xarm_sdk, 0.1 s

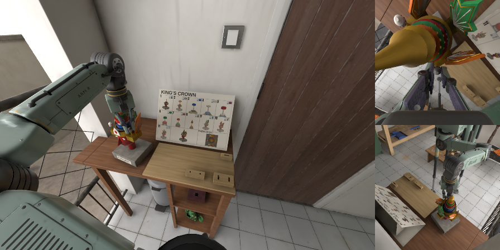R 656 288 218, 0 1 -100, 59 -81 -1, 14. Camera 242 7 568, 79 7 -61, 8 -100 0
arm.set_servo_cartesian([656.3, 288.5, 218.5, -179.5, -0.1, 36.1])
arm.set_gripper_position(102)

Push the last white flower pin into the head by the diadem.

arm.set_servo_cartesian([656.3, 288.4, 211.7, -179.5, -0.2, 36.1])
arm.set_gripper_position(174)
